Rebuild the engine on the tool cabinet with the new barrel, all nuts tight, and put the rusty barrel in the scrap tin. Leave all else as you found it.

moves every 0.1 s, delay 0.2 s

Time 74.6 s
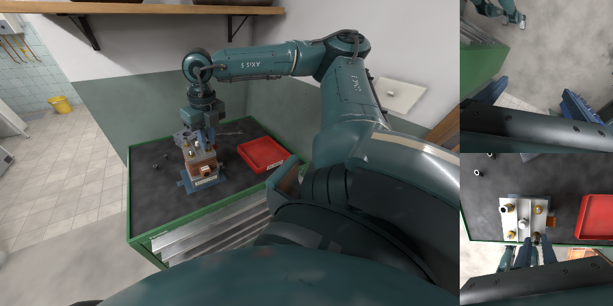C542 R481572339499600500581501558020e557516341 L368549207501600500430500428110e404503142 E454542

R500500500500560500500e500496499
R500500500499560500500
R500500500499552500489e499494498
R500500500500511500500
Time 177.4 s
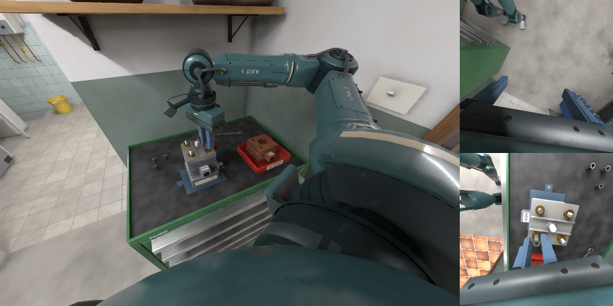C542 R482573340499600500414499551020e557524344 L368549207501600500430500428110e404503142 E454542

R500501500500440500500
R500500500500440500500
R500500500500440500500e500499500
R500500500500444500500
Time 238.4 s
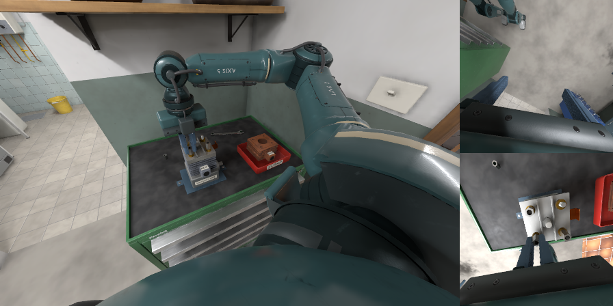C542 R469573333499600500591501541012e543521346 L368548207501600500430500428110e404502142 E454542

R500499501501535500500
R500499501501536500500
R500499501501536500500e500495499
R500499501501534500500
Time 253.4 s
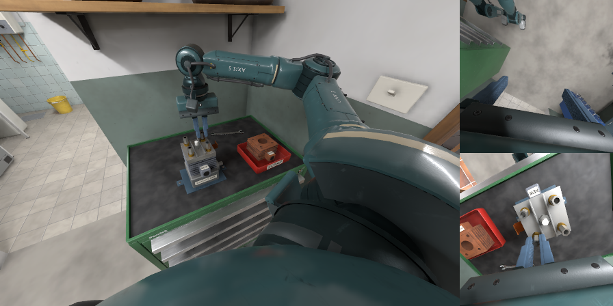C542 R476572352499600500402499482013e550527346 L368548207501600500430500428110e404502142 E454542

R500500500500561500500
R500500500500560500500e501494499
R500500500500560500500
R500500500500560500500
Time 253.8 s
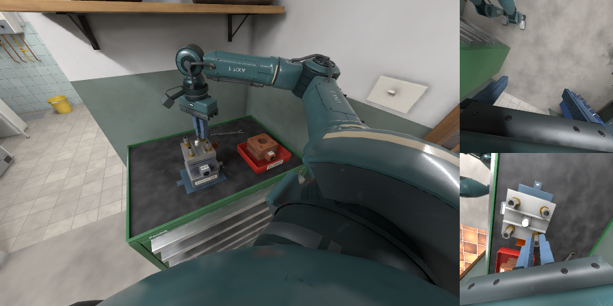C542 R476572352499600500425499566013e550527346 L368548207501600500430500428110e404502142 E454542

R500500500500561500500
R500500499500561500500
R501500499500560500500
R501500499500560500500e501496499
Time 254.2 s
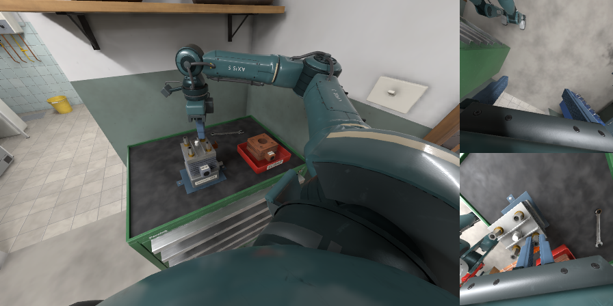C542 R476572352499600501516500599013e550526346 L368548207501600499430500428110e404502142 E454542

R500500499500560500500
R500500499500560500500
R500500499500560500500
R500500499500560500500e502495499
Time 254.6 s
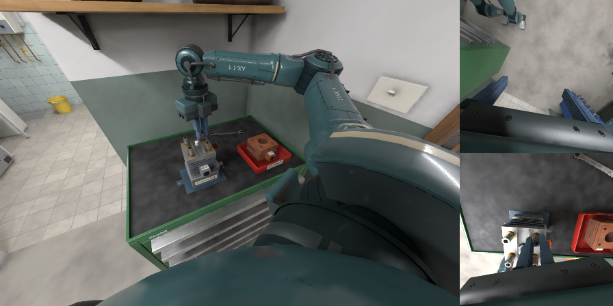C542 R476572352499600501581500559013e550525345 L368548207501600499430500428110e404502142 E454542

R500500499500561500500
R500500499500561500500
R500500499500560500500
R500500499500560500500
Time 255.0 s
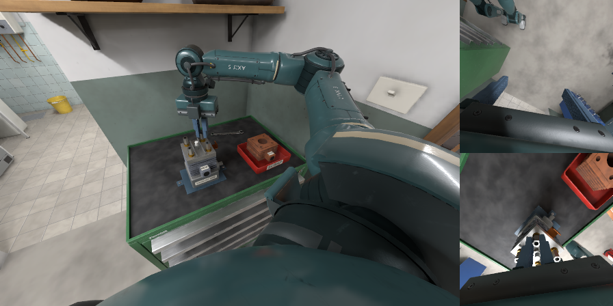C542 R476573352499600501597501474013e550524345 L368548207501600499430500428110e404502142 E454542

R500500499500560500500e501496499
R500500499500553500510
R500500499500511500507
R500500500500466500500
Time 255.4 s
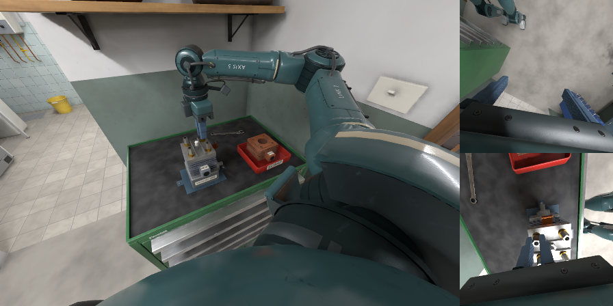C542 R476572352500600500541501409014e550523345 L368548207501600499430500428110e404502142 E454542

R500500501500444500500
R500500501500440500500e501501500
R500500500500440500500
R500500500500440500500
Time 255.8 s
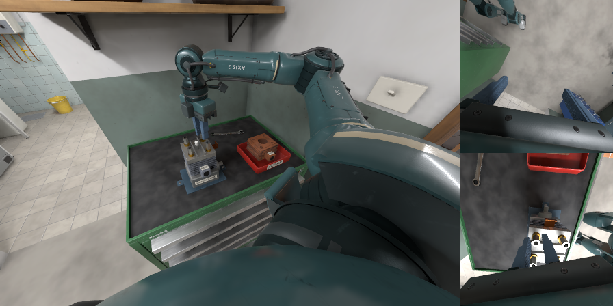C542 R476572352500600501578501438023e550524345 L368548207501600500430500428110e404502142 E454542

R500500500499440500500
R500500500499440500500e500500500
R500500500500439500500
R500500500500439500500
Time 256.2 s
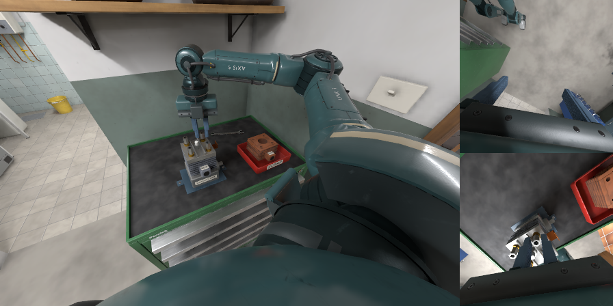C542 R476572352499600500598501522020e550525345 L368548207501600500430500428110e404502142 E454542

R500500500500440500500
R500500500500440500500e501501500
R500500500500440500500
R500500500500439500500
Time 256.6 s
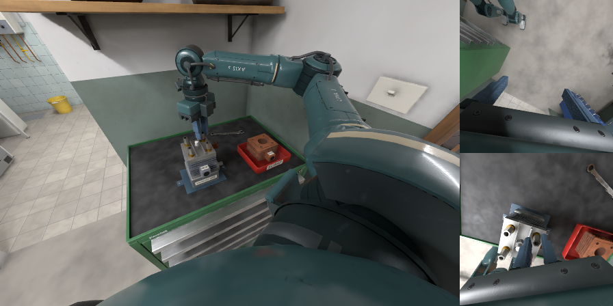C542 R476572352499600500544500590020e550526346 L368548207501600499430500428110e404502142 E454542

R500500500500439500500
R500500500500439500500e501500500
R500500500500440500500
R500500500499440500500
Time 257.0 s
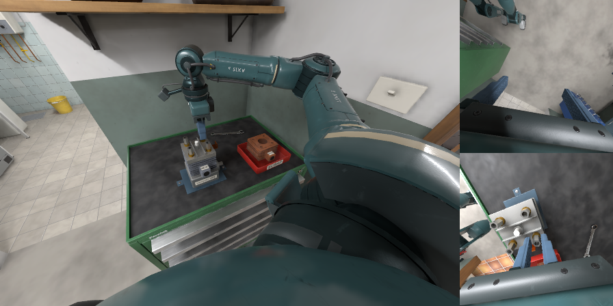C542 R476572352500600501457499590020e550527346 L368548207501600500430500428110e404502142 E454542

R500500500499440500500
R500500500500440500500
R500500500500440500500e499500500
R500500500500439500500
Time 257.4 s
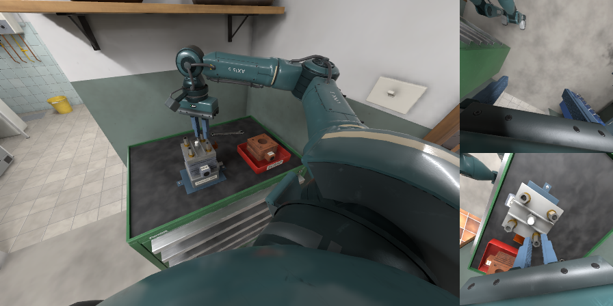C542 R476573352499600500403499523020e550528346 L368548207501600499430500428110e404502142 E454542

R500500500500439500500
R500500500500444500500
R500501500500465500500
R500500500500487500500e499498500
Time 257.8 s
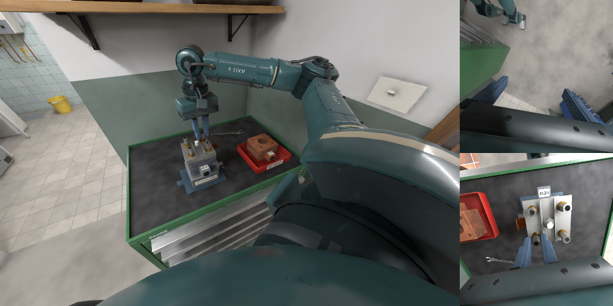C542 R476572352499600500421500439020e550528346 L368548207501600500430500428110e404502142 E454542

hold
hold
R500500500500525500489
R500500500500550500500
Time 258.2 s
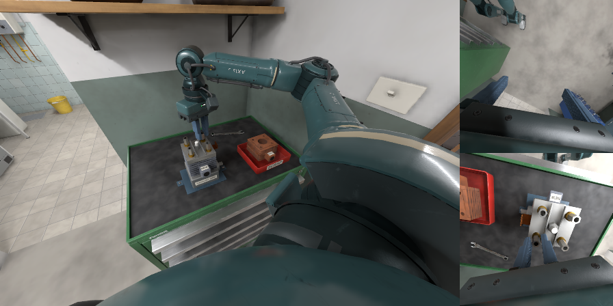C542 R476573352499600500436500423020e550529346 L368548207501600499430500428110e404502142 E454542

R500500500500560500500e501495499
R500500500500560500500
R500500500500560500500
R500500500500560500494
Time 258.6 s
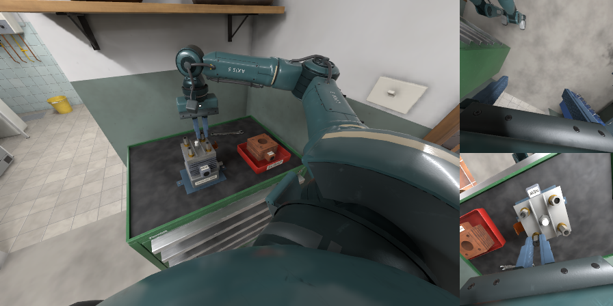C542 R476572352499600500402499482014e550528346 L368548207501600500430500428110e404502142 E454542

R500500500500561500500
R500500500500561500500
R500500500500561500500e502495499
R500500500500560500500
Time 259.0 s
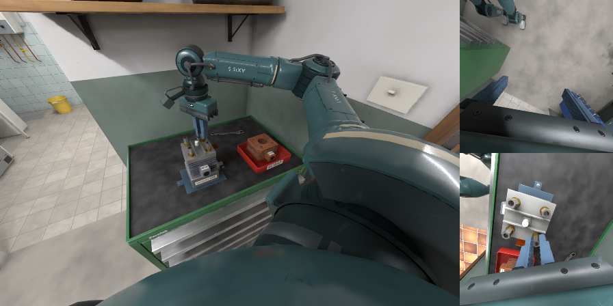C542 R476572352499600500425499566014e550527346 L368548207501600500430500428110e404502142 E454542

R501500500500560500500
R501500500500560500500
R501500499500560500500
R501500499500561500500e501495499
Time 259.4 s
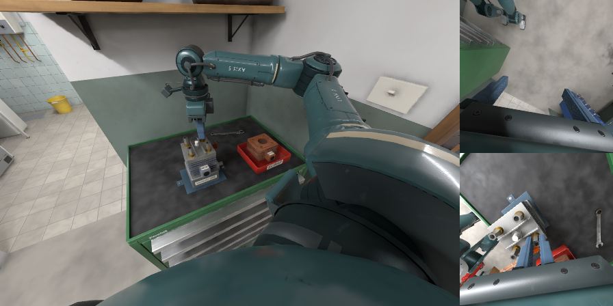C542 R476573352499600500515500599014e550526345 L368548207501600499430500428110e404502142 E454542

R501500499500561500500
R501500499500560500500
R501500499500560500500
R500500499500561500500
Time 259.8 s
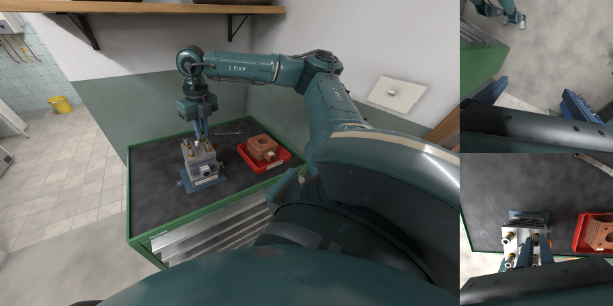C542 R476573352499600500581501559014e550525345 L368548207501600499430500428110e404502142 E454542

R500500499500560500500e501495499
R500500499500560500500
R500500499500560500500
R500500499500560500500
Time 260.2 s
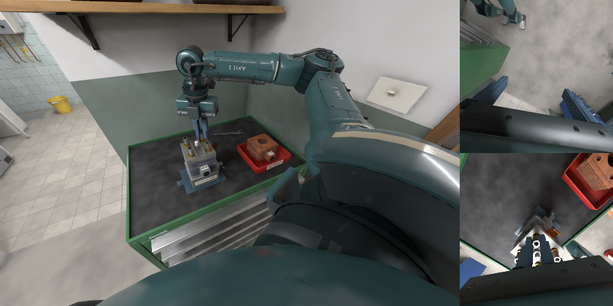C542 R476573352499600501597501474014e550524345 L368548207501600499430500428110e404502142 E454542

R500500499500560500500
R500500499500552500510e500496499
R500500499500511500506
R500500500500467500500
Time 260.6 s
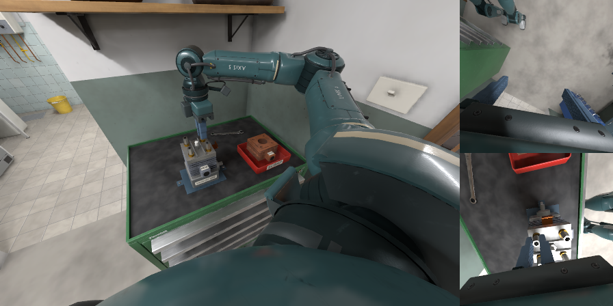C542 R476573352499600500541501409014e550524345 L368548207501600499430500428110e404502142 E454542

R500500501500446500500
R500500501500442500500
R500500500500441500500e500500500
R500500500500441500500
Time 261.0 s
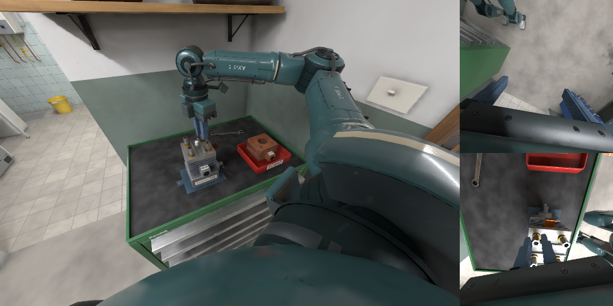C542 R476573352499600500577501436020e550524345 L368548207501600500430500428110e404502142 E454542

R500500499500441500500
R500501500500441500500
R500500500500441500500
R500500500500441500500e500500500
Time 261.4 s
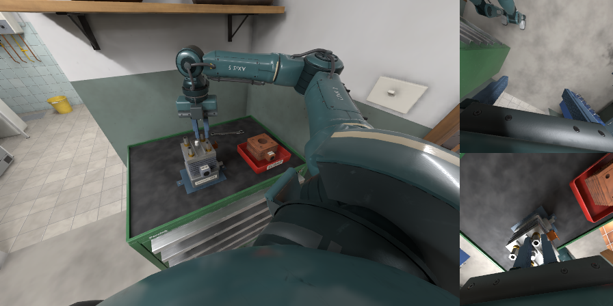C542 R476573352499600500598501518020e550525345 L368548207501600500430500428110e404502142 E454542

R500500500500441500500
R500500500500441500500
R500500500500441500500
R500500500500441500500e500500500
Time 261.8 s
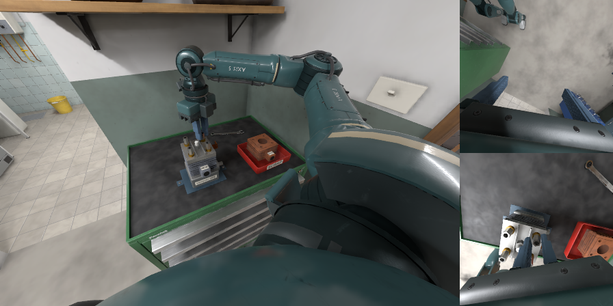C542 R476573352499600500549500587020e550525345 L368548207501600500430500428110e404502142 E454542

R500500500500441500500
R500500500500441500500
R500500500500441500500
R500500500500441500500
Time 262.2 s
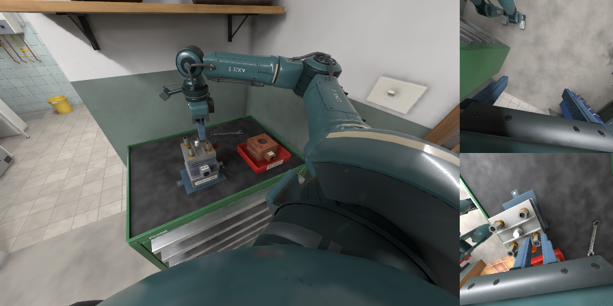C542 R476573352499600501464499593020e550526346 L368548207501600500430500428110e404502142 E454542

R500500500500441500500e500500500
R500500500500441500500
R500500500500442500500
R500500500500445499500
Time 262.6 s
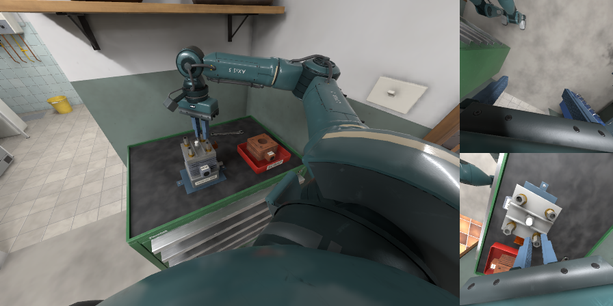C542 R476573352499600501402499522020e550528346 L368548207501600500430500428110e404502142 E454542

R500500501500465500500
R500500500500487500500
R500500500
hold
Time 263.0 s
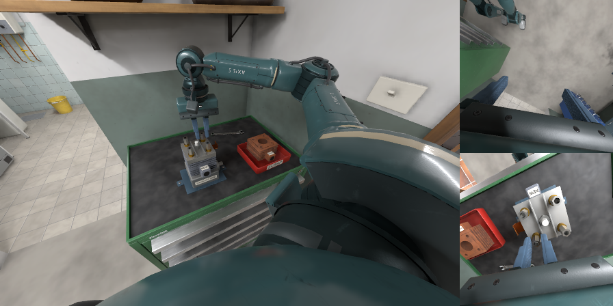C542 R476573352499600500405499470020e550529346 L368548207501600500430500428110e404502142 E454542

hold
hold
R500500500500523500480e501495499
R500500500500547500500
R500500500500556500500
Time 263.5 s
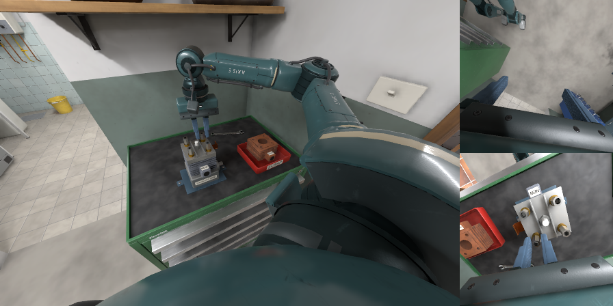C542 R476573352499600501404499473019e550529346 L368548207501600500430500428110e404502142 E454542

R500500500500556500500
R500500500500556500500
R500500500500556500500e500497500
R500500500500556500500
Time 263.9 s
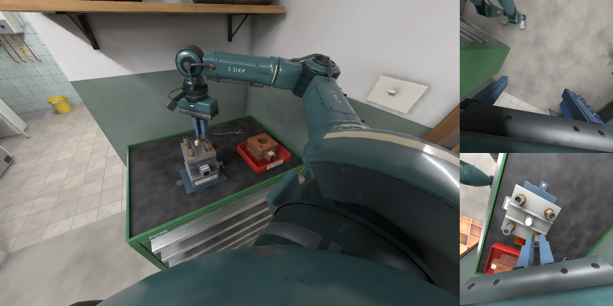C542 R476573352499600501415499552013e550527346 L368548207501600500430500428110e404502142 E454542

R500500500500557500500
R501499500500557500500
R500499499500556500500e501496499
R500499499500556500500
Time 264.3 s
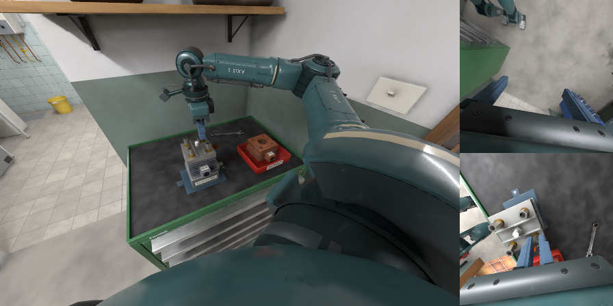C542 R476573352499600500482500598012e550527346 L368549207501600499430500428110e404503142 E454542

R500499499500557500500
R500499499500556500500
R500499499500555500500e501495499
R500499499500548500500
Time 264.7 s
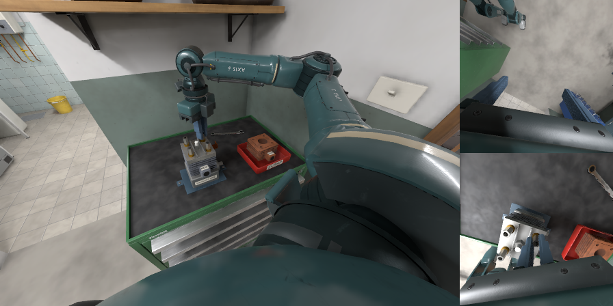C542 R476573352499600500561500579012e550526345 L368548207501600499430500428110e404502142 E454542

R500499499500540500500
R500499499500536500500
R500499499500535500500
R500499499500535500500
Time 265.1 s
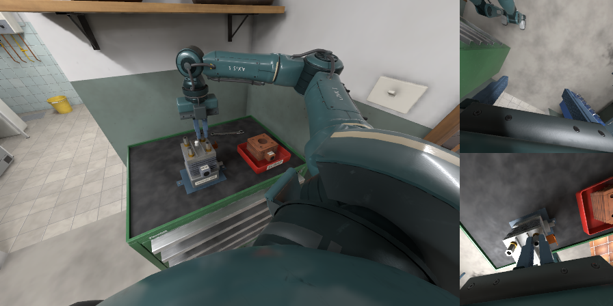C542 R476573352499600500598501517012e550525345 L368548207501600499430500428110e404502142 E454542

R500499499500535500500
R500499499500535500500
R500499499500535500500e501495499
R500499499500535500500
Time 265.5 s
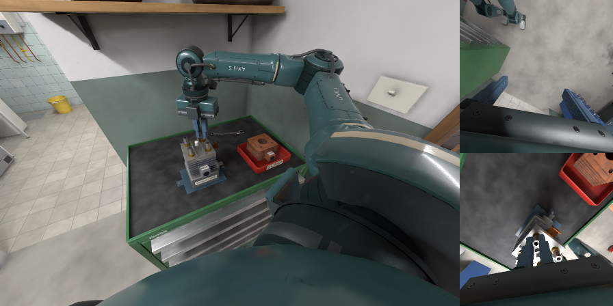C542 R476573352499600500596501472012e550525345 L368548207501600499430500428110e404502142 E454542

R500499499500534500500
R500500500500496500500
hold
hold
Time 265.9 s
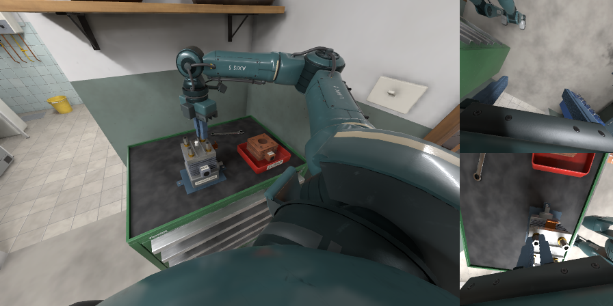C542 R476573352499600500576501434012e550523345 L368548207501600499430500428110e404502142 E454542

hold
hold
R500500500500514500500
R500500500500527500500
R500500500500522500500
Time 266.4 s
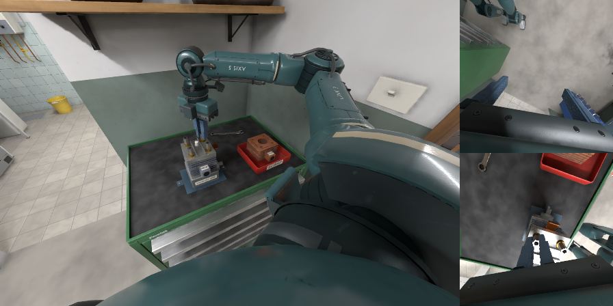C542 R476573352499600500584501446012e550524345 L368548207501600500430500428110e404502142 E454542

R500500500500510500500
hold
hold
R500500500500502500510
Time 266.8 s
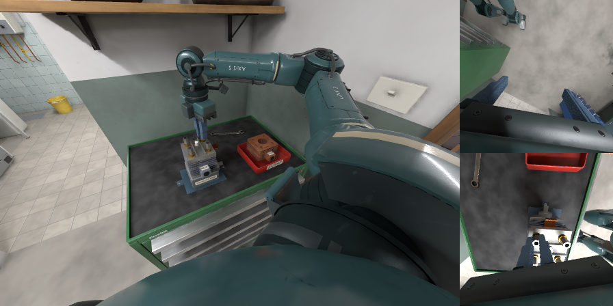C542 R476573352499600500568501427012e550524345 L368548207501600500430500428110e404502142 E454542

hold
hold
hold
hold
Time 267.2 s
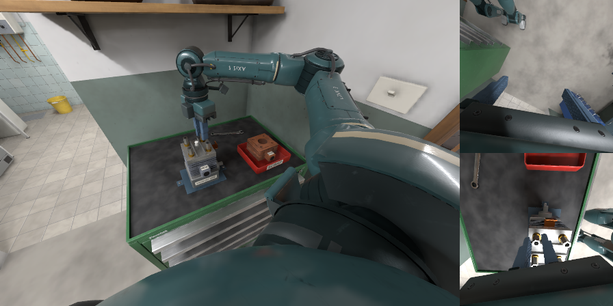C542 R476573352499600500567501426022e550524345 L368548207501600500430500428110e404502142 E454542

hold
R502490503500501500500
R503483508500503500508
R507487519500506500500e503494498
R510497530500508500500
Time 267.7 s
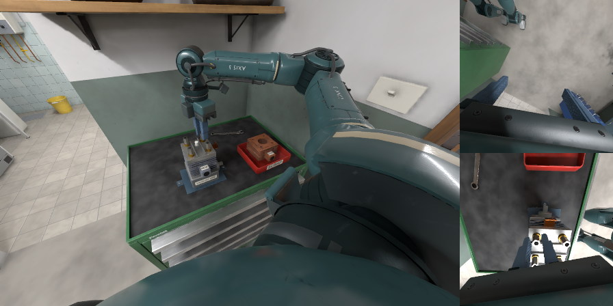C542 R476572353499600500566501425022e550524345 L368548207501600499430500428110e404502142 E454542

R513511539500510500500
R515524543500512500500
R516531544500512500500
R515533543501512500500
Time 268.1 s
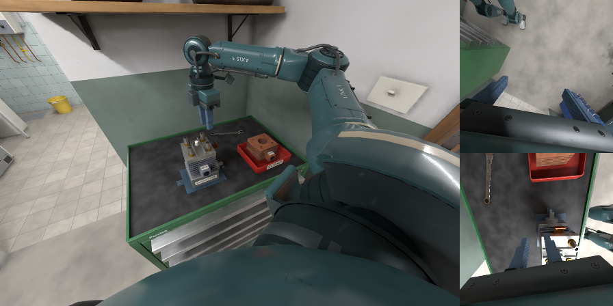C542 R480570364499600500558501418030e552523345 L368548207501600500430500428110e404502142 E454542

R515533543501512500500
R515533543501512500500
R515533543500512500500
R515533543500512500500
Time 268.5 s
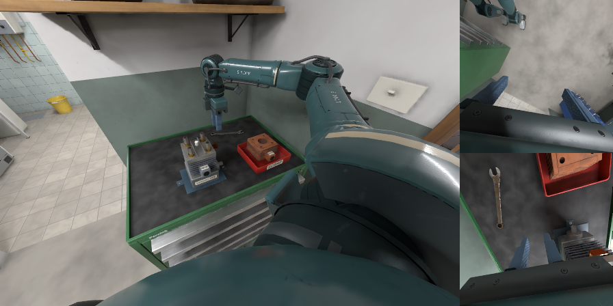C542 R487584383499600500542500409030e552529346 L368548207501600500430500428110e404502142 E454542

R514533543501512500500
R513531541501512500500
R510525533501509500500
R507518524501506500500
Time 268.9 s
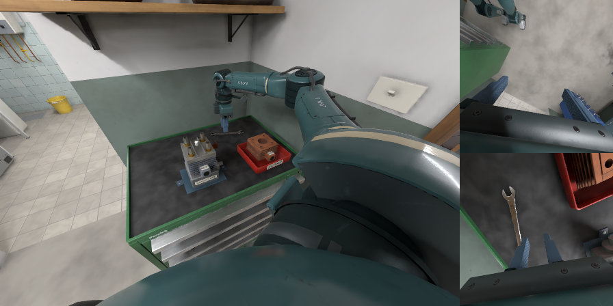C542 R494598402499600500524500403030e544534347 L368548207501600500430500428110e404502142 E454542

R503509512501504500500
R500503504
hold
hold
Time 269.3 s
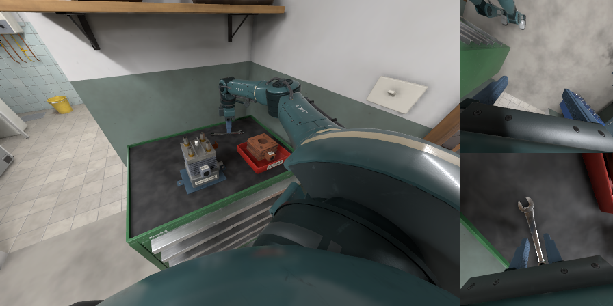C542 R497606412500600500514500401030e535540348 L368548207501600500430500428110e404502142 E454542

hold
hold
R498506501500499500500
R496512501500498500500
R496513501
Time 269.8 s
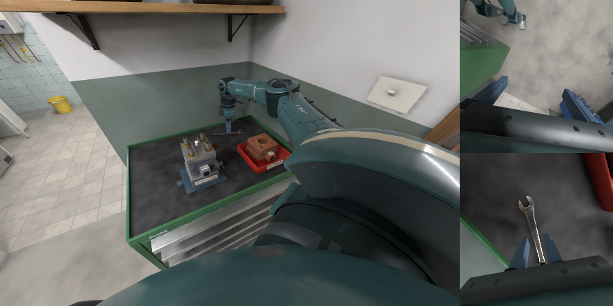C542 R497606413500600501514501401030e534540348 L368548207501600500430500428110e404502142 E454542

R499509501
R500507500
R499506499
R499504500
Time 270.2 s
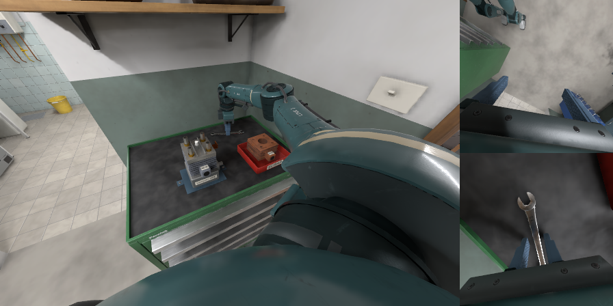C542 R496611413500600501515501401030e531543348 L368548207501600499430500428110e404502142 E454542

hold
hold
hold
R500501500
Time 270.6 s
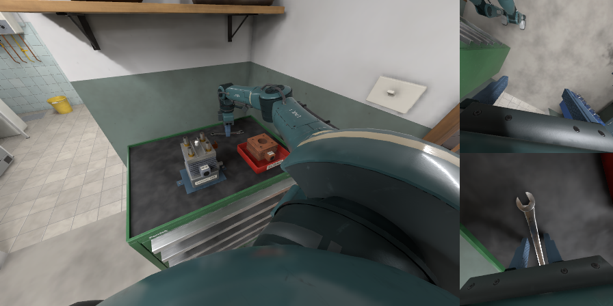C541 R496612413500600500515501401030e531543348 L368548207501600500430500428110e404502142 E454542

R500500500500500500470
hold
hold
hold
hold
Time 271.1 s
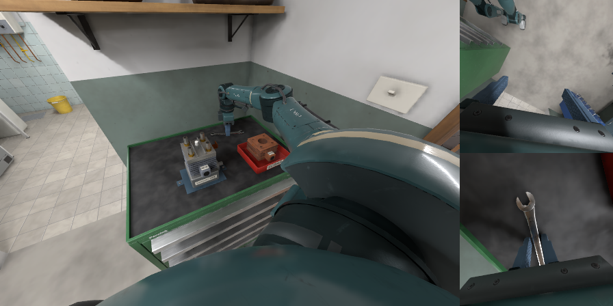C542 R496612413500600500515500401017e531543348 L368548207501600500430500428110e404502142 E454542

hold
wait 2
R500488498500498500500
R500476495500495500500
R500467485500485500500e526477500 Le500499500
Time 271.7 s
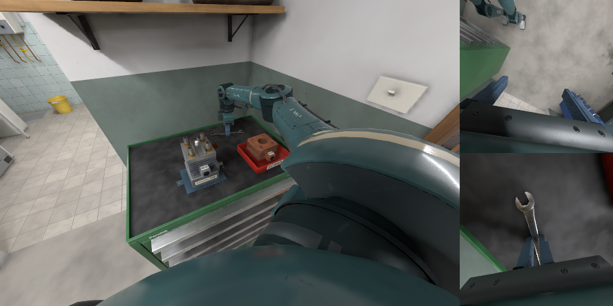C542 R496612413500600500516500401012e531543348 L368548207501600500430500428110e404502142 E454542

R499464474500475500500e535474498
R499463466499468500500
R499462463499465500500
R499461462499463500500
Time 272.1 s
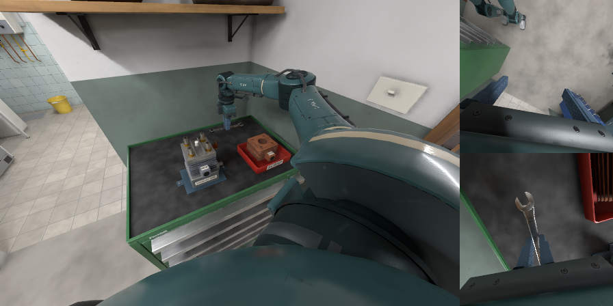C542 R496598405499600501542501409012e542535348 L368548207501600499430500428110e404502142 E454542

R499461461499463500500
R499462461499463500500
R499464461500461500500
R499469457500457500500
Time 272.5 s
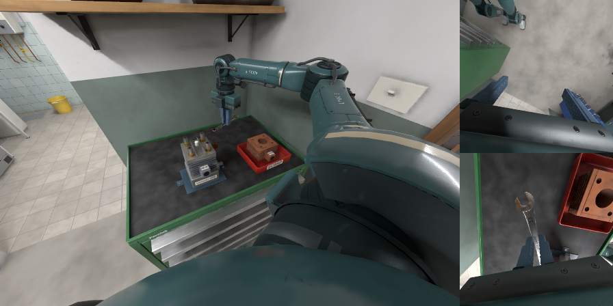C542 R495581388499600501583501444012e555529345 L368548207501600499430500428110e404502142 E454542

R499475452499454499500
R499481449499451499500
R498484449499450500500e511497495
R498487448499449500500e508496496
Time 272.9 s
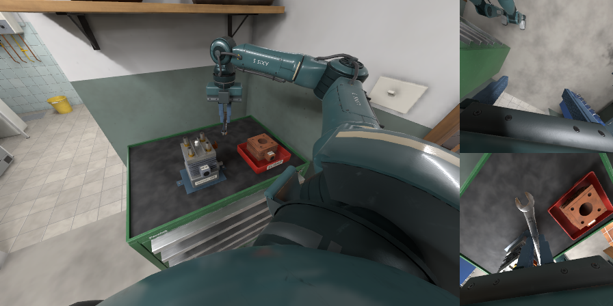C542 R495569369499600501600501505012e563527342 L368548207501600499430500428110e404502142 E454542

R498489447499449500500e505496497
R498492447499449500500
R499497450499451500500
R499502459499460500500
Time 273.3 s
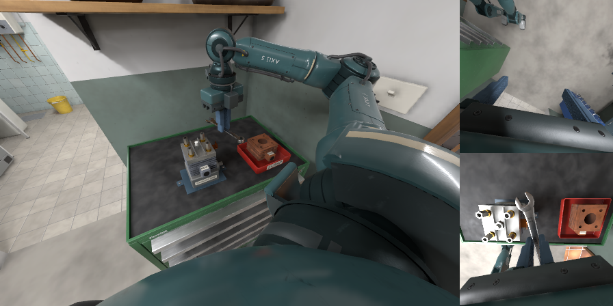C542 R494564347499600501569500572012e567526340 L368548207501600499430500428110e404502142 E454542

R499506470499470500500
R498511483499483500500
R497515493
R497517499500499500500
